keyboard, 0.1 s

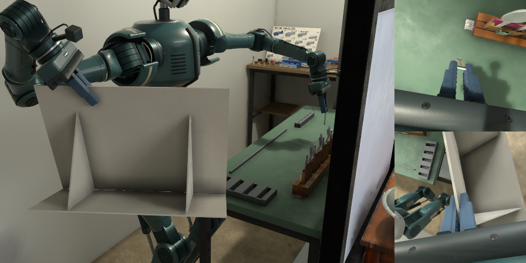R -229 231 844, 56 81 18, -7 26 -96, 3. L 516 488 1574, 21 97 -15, -56 0 -83, 11. Base. Camera 623, 0 34 94, 100 1 0

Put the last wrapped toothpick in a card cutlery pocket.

R> x3 L> r2 s22 x3
